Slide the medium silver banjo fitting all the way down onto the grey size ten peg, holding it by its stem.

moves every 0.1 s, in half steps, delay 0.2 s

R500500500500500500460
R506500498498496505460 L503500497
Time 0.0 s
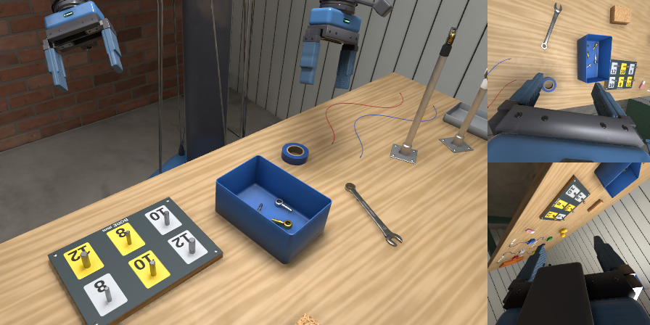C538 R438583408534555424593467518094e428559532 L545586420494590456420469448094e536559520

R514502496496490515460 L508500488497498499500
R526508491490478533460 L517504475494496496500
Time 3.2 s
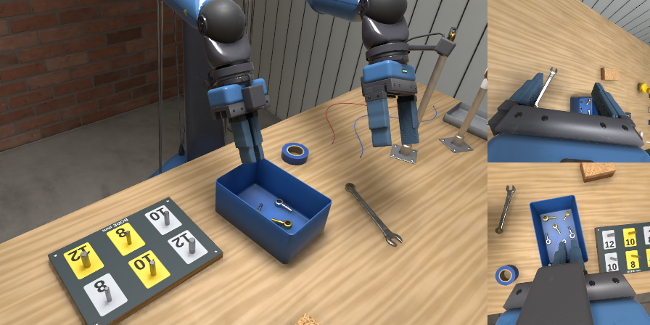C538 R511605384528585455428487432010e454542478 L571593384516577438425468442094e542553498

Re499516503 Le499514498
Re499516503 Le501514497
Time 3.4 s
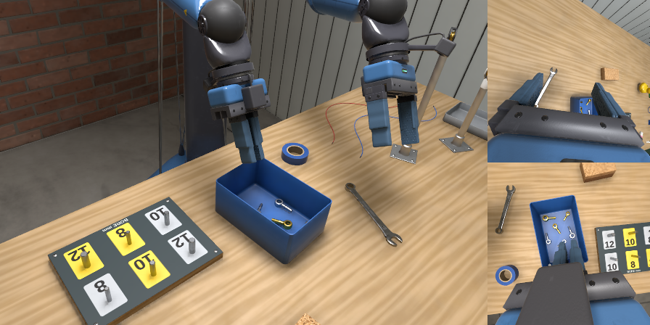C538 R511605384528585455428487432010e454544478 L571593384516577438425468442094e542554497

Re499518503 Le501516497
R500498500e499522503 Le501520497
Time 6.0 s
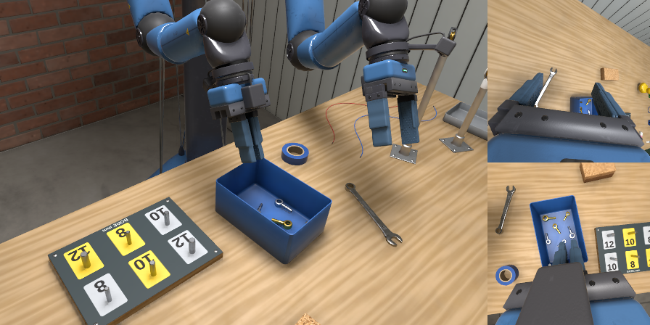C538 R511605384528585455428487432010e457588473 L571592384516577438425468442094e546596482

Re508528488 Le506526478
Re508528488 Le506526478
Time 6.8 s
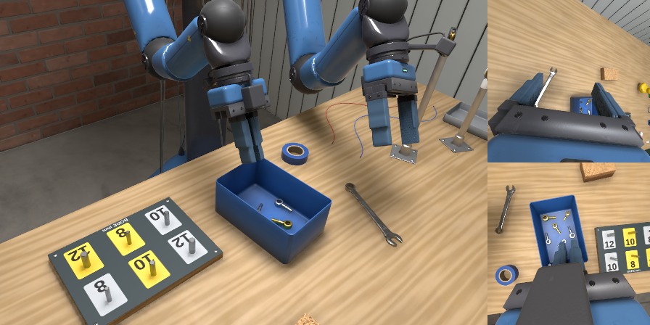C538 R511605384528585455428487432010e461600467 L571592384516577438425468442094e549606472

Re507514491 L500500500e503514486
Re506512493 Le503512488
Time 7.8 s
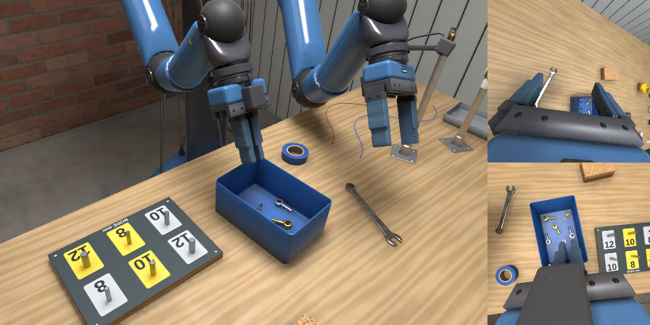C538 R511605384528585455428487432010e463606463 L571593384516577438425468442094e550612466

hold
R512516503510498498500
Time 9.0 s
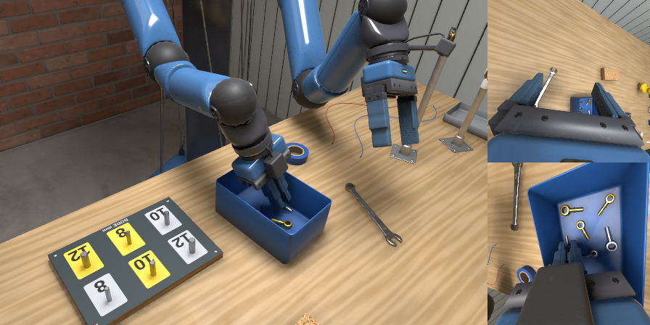C538 R527632387544590499436531429010e464596456 L571592383516577438425468442094e550611466

R499508498
R497504497
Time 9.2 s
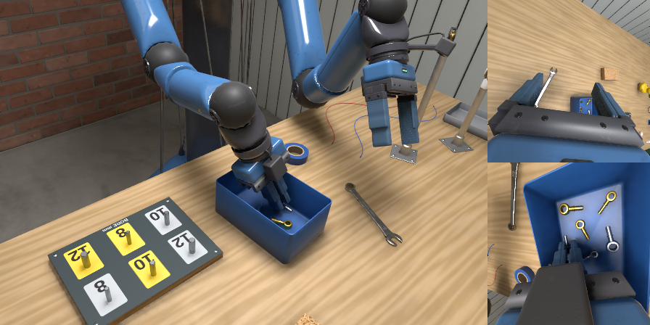C538 R527634387544590499436530429010e463597456 L571592384516577438425468442094e550611466

R494502496
R487500495
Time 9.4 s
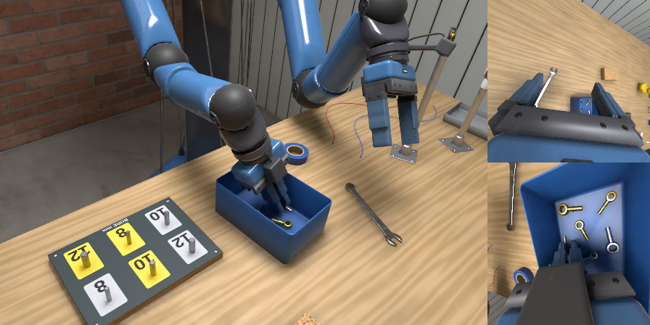C538 R527634386544590498436530429010e463597456 L571593383516577438425468442094e550611466

R481500491
R483502490
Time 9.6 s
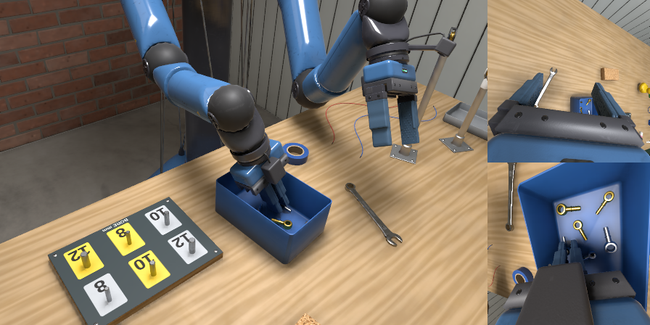C538 R526634386544590498436530429010e463597456 L571592384516577438425468442094e550611466

R488502492
R492500497
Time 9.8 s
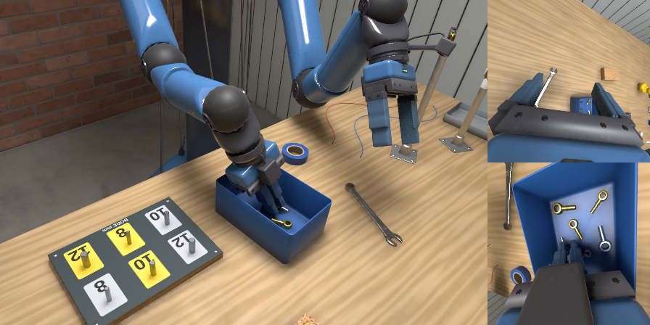C538 R524634384545589498436531429011e462597455 L571592383516577438425468442094e550611466

R497496499
R500490500
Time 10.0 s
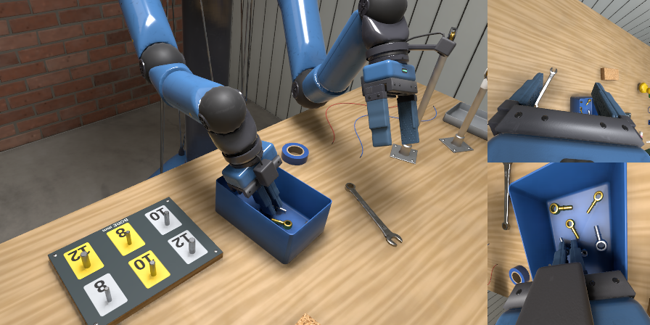C538 R523634384545590498436531429010e461597455 L571592384516577438425468442094e550611466

R501484502500500500503
R504488500497494508500
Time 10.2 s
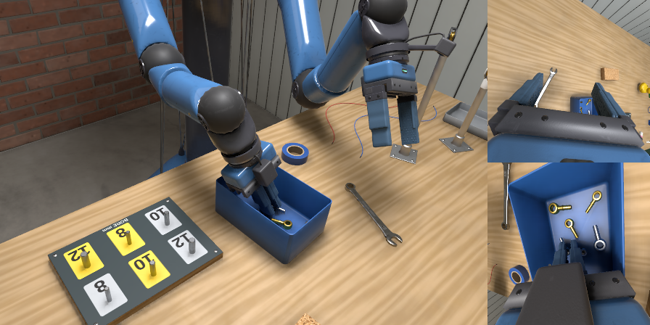C538 R523633384544590498436530429010e461597455 L571593383516577438425468442094e550611466

R509496500494488516500
R516500502490480528500
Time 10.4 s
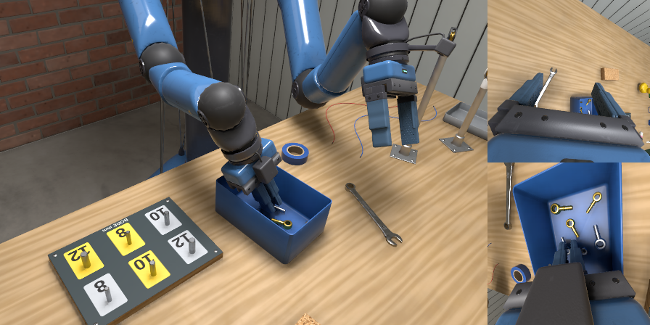C538 R523632384544590498436530429010e461597455 L571593383516577438425468442094e550611466

R522500501487474536500
R520498500488476532500
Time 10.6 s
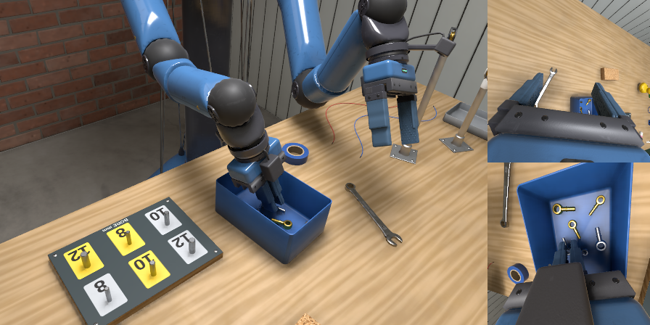C538 R525632384534594498440520423013e466591454 L571592383516577438425468442094e550611466

R512498502492482521500
R505498502496492511500
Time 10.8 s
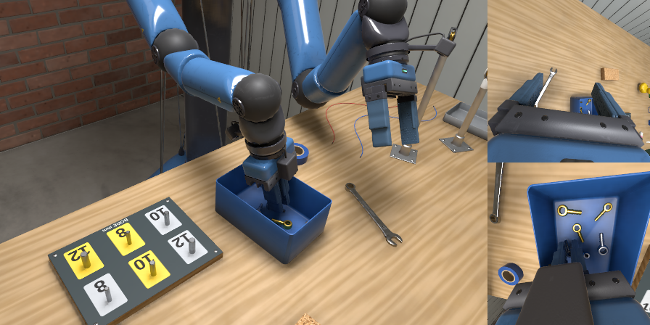C538 R527632384524597497444511418013e469588453 L571593383516577438425468442094e550611466

R500498500
hold
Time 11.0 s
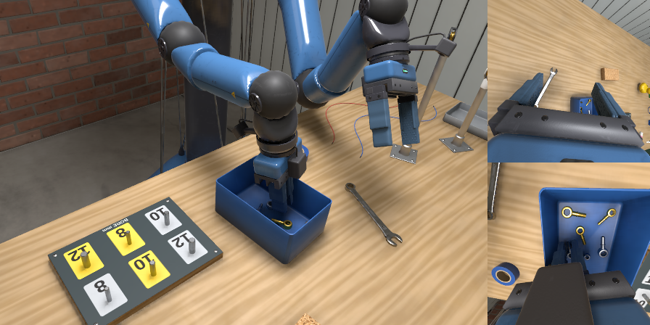C538 R528632384518598495449505414013e473583453 L571592384516577438425468442094e550611466

hold
R501504502501496502500
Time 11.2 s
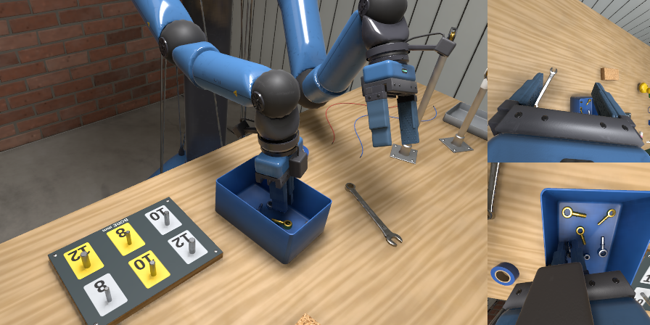C538 R528632384517598495448505415013e473583453 L571592383516577438425468442094e550611466

R502508504501492502500
R501512502500494500500
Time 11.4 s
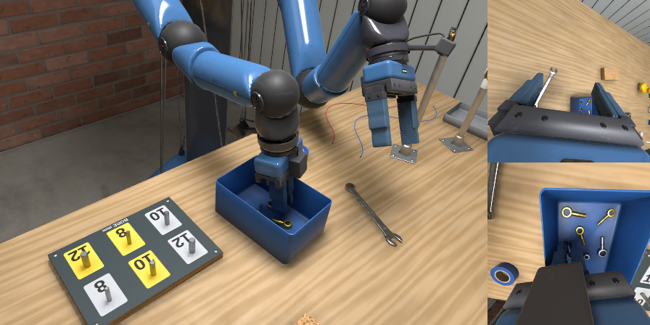C538 R528632384517598495449505414013e474582453 L571592383516577438425468442094e550611466

R501516502
R502512499
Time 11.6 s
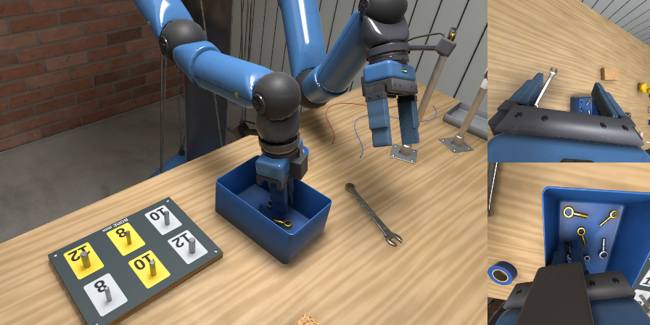C538 R528634385517598496452505413013e474582453 L571592383516577438425468442094e550611466

R502508499
hold
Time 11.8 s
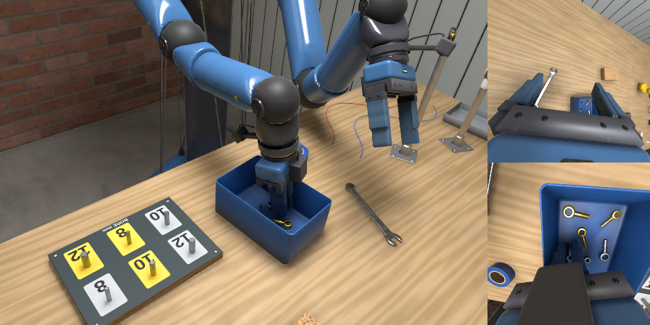C538 R528635384517598496452505413013e474582453 L571593383516577438425468442094e550611466

hold
R500498500500498500487
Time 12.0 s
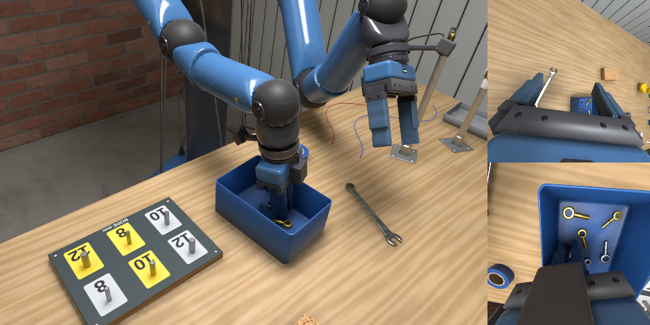C538 R528636384517598496452505413013e474582453 L571593383516577438425468442094e550611466

hold
hold
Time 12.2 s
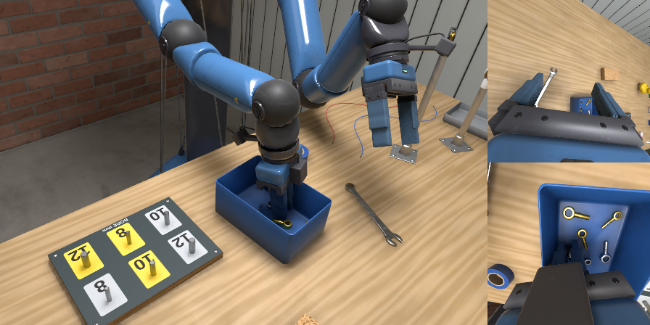C538 R528636384517598496452505412013e474582453 L571592383516577438425468442094e550611466

hold
hold
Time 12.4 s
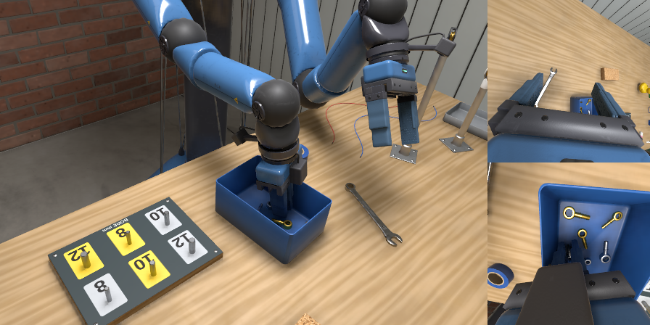C538 R528636384517598496452505412007e474582453 L571592383516577438425468442094e550611466

hold
hold
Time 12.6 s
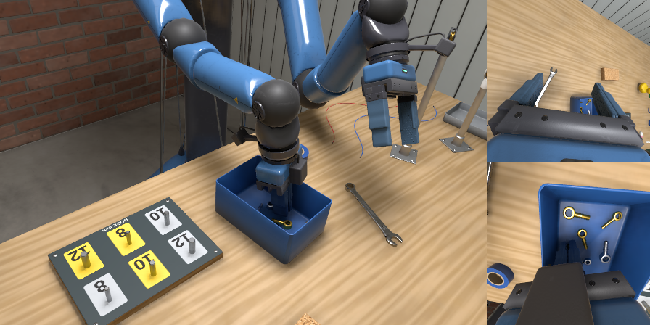C538 R528636384517598496452505412006e474582453 L571592383516577438425468442094e550611466

hold
R498488501
R494474501
R487450499
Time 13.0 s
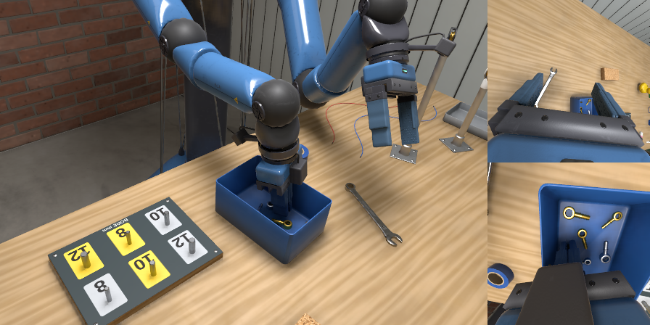C538 R528635384517598496452505412006e474582453 L571593383516577438425468442094e550611466

R480428500500502500500
R472414497500504500500
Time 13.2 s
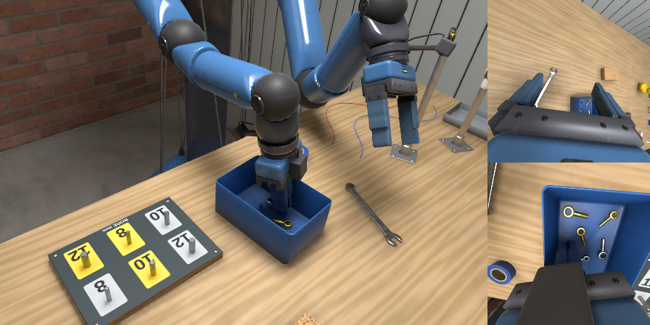C538 R527630384517598496452505412006e473582453 L571593383516577438425468442094e550611466

R462412493502506499500
R444420481503516501500
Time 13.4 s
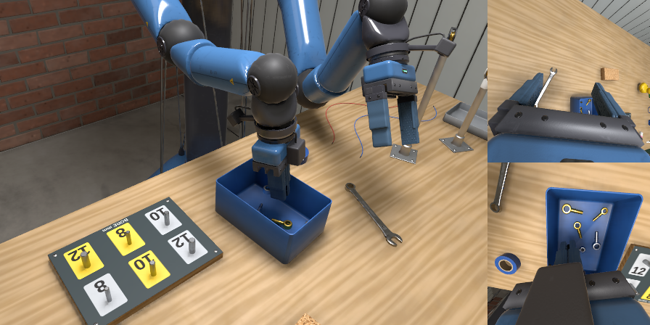C538 R524620384517598495451504413006e472582452 L571593383516577438425468442094e550611466

R426436471501528502500
R412462462501538502500
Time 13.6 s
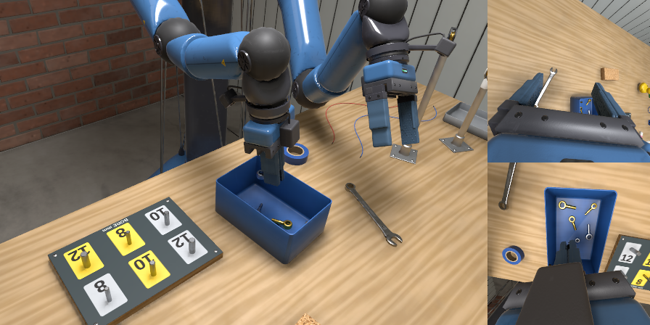C538 R518611382517598495446505416006e470580450 L571592384516577438425468442094e550611466

R402482455501546502500
R399496454500548500500
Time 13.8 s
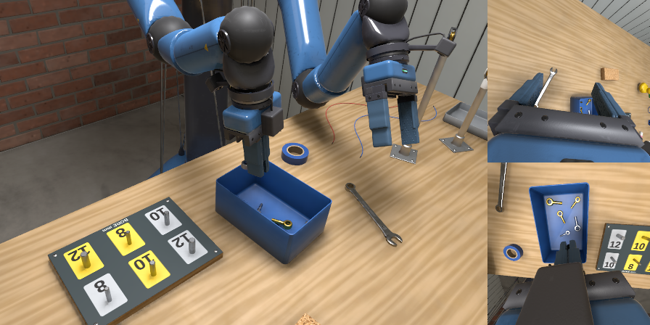C538 R509606378516599493435505424006e466580447 L571592383516577438425468442094e550611466

R402506455500548500500
R412522458498544501500
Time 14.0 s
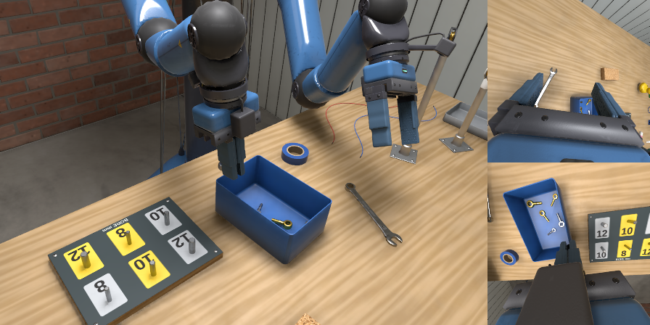C538 R497606372514599490422505438006e460581445 L571593383516577438425468442094e550611466

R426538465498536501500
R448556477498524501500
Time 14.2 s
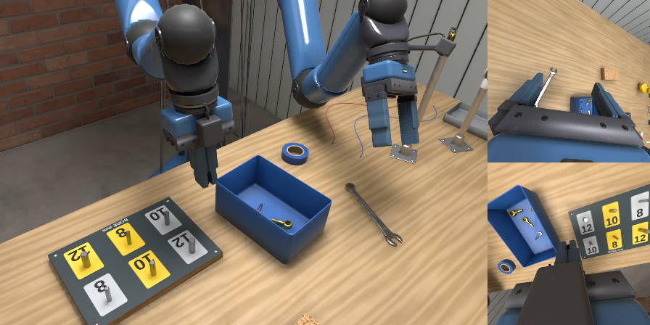C538 R488608368512598488412505452006e455582444 L571592383516577438425468442094e550611466

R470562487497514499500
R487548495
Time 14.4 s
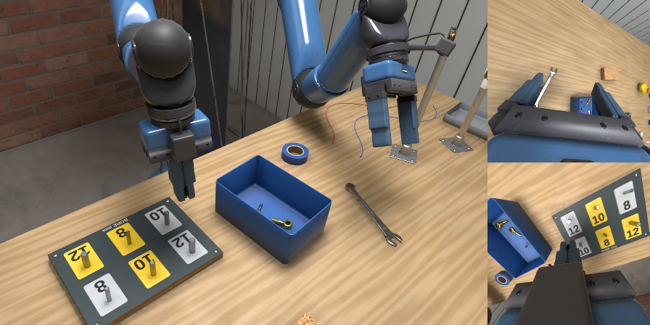C538 R481614365511598486408505461006e452585444 L571592383516577438425468442094e550611466

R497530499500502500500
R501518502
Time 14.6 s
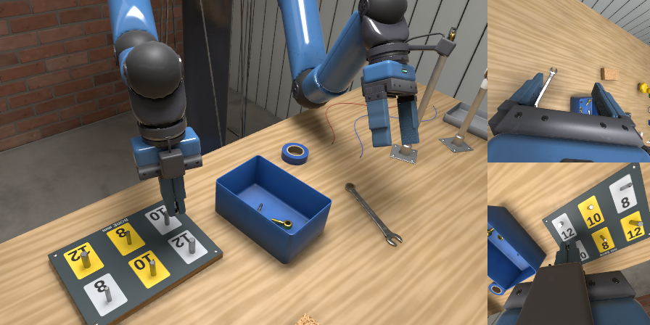C538 R480620364511598485407505463000e451588445 L571593383516577438425468442094e550611466

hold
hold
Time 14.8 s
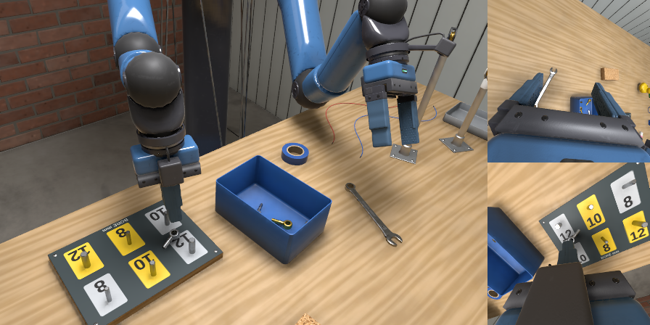C538 R480622364511598486407505464000e451588445 L571592383516577438425468442094e550611466

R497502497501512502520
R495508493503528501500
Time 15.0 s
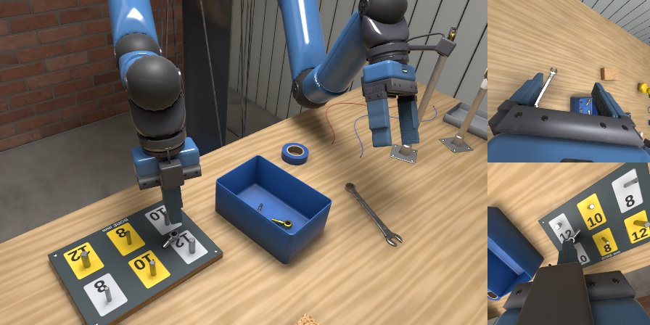C538 R480622364511598486407505464000e451588445 L571593383516577438425468442094e550611466

R493514488503552503500
R490520482502572506500
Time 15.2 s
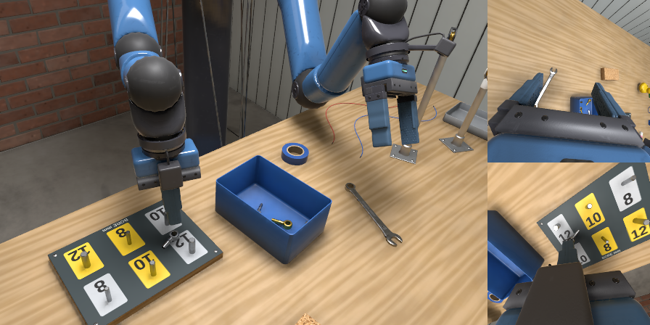C538 R479623363509599486405504470000e451588445 L571592383516577438425468442094e550611466

R489520479501582506500
R488520481498580505500
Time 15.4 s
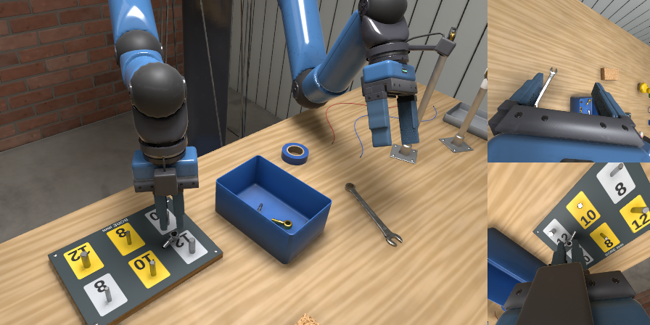C538 R478626361503599485400503500020e452585444 L571592383516577438425468442094e550611466

R490514487495560504500
R494508492497538503500
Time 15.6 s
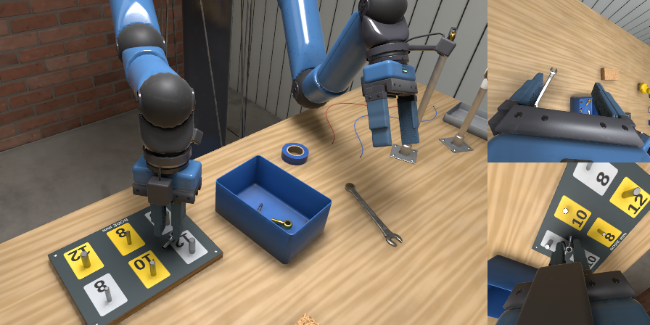C538 R477628359496599485405501531020e454581443 L571593383516577438425468442094e550611466

R496506495498518501500
R499506498
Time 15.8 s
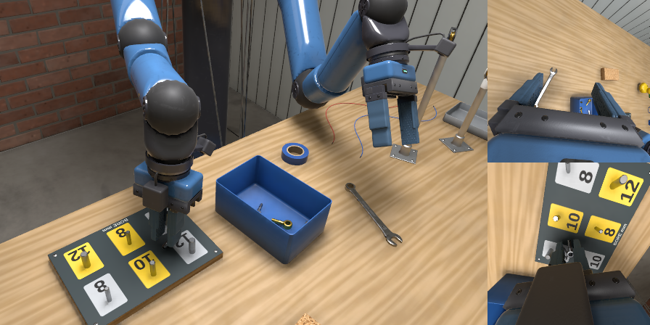C538 R476629358492599485411500545020e455578442 L571593383516577438425468442094e550611466

R499512498
R499514498
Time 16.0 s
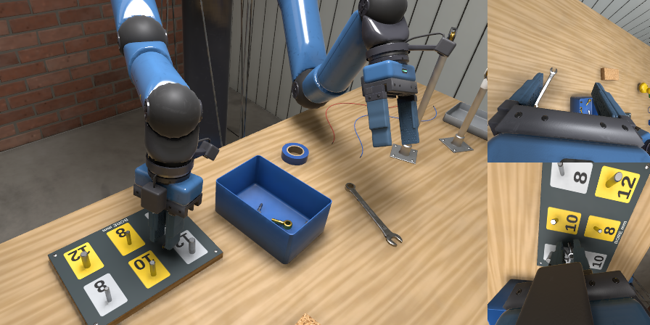C538 R476630358492599485412500547020e455579442 L571593383516577438425468442094e550611466

R499512498
R499510498500500500480
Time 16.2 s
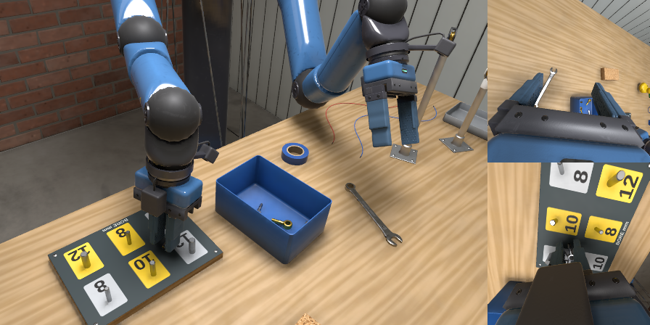C538 R476631357492599485412500547020e455578442 L571592383516577438425468442094e550611466

hold
hold
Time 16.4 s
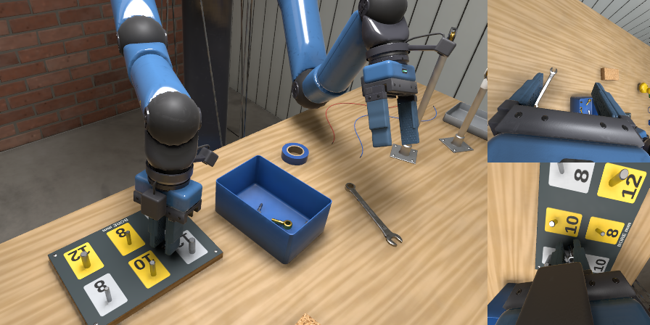C538 R476633357492599485412500547020e455578442 L571593383516577438425468442094e550611466

hold
R499500503
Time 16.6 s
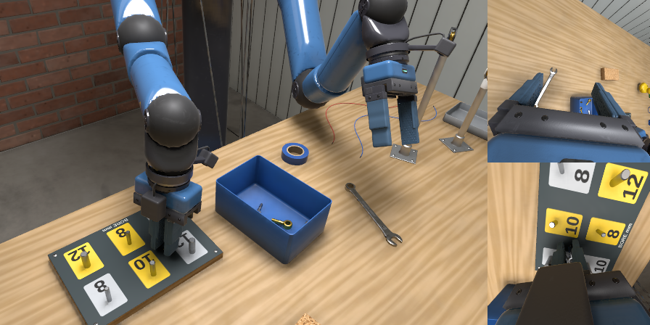C538 R476633357492599485412500547006e455578442 L571593383516577438425468442094e550611466

hold
hold
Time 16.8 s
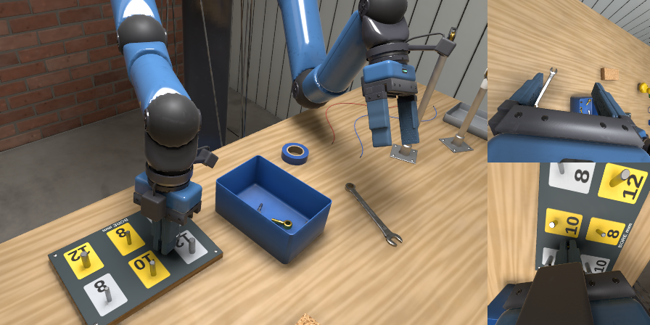C538 R476633357492599485412500547006e455578442 L571592383516577438425468442094e550611466

hold
R499488503500496500500
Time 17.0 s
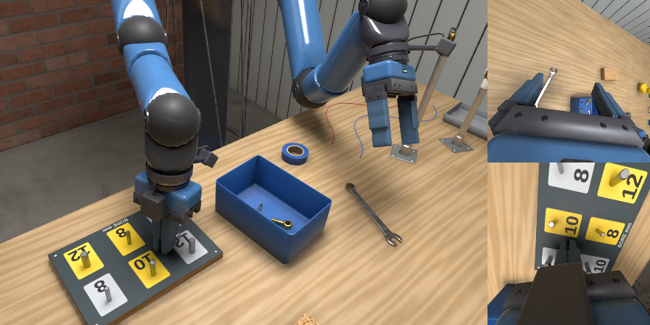C538 R475633357492599485412500547006e454578442 L571592383516577438425468442094e550611466

R497474503500488500500
R496456511500470500500
R492446517500456500500
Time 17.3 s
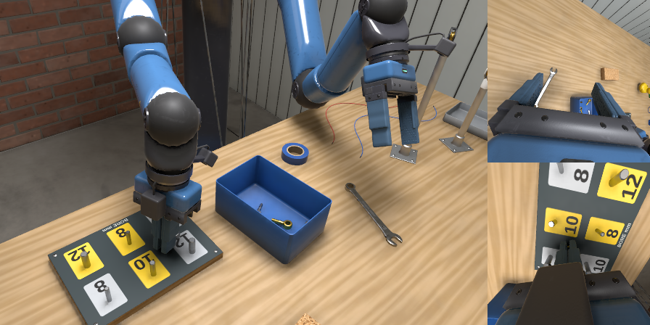C538 R475631358492599485411500545006e454580442 L571593383516577438425468442094e550611466

R490460517500460500500
R493482514501470502500
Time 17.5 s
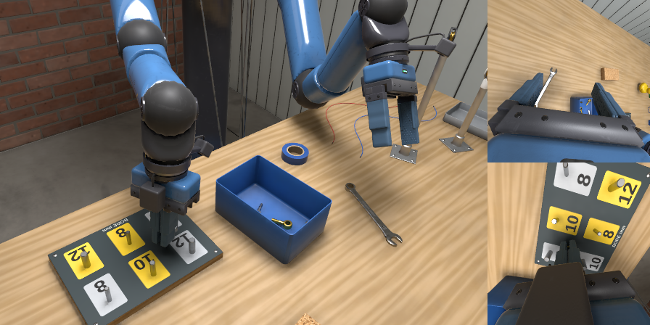C538 R475626359495598483405500532006e453584444 L571593383516577438425468442094e550611466

R496496506501484502500
R500504500
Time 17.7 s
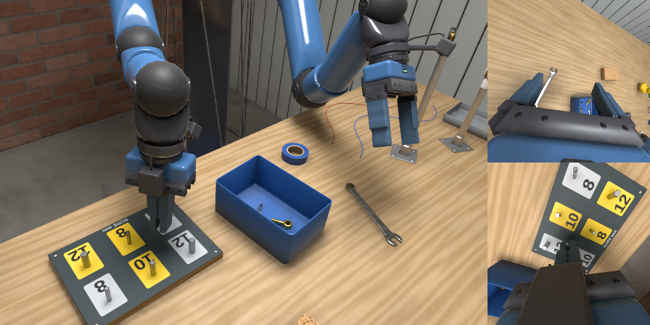C538 R474622361497598483402500519006e452586444 L571592384516577438425468442094e550611466

R500504500
hold
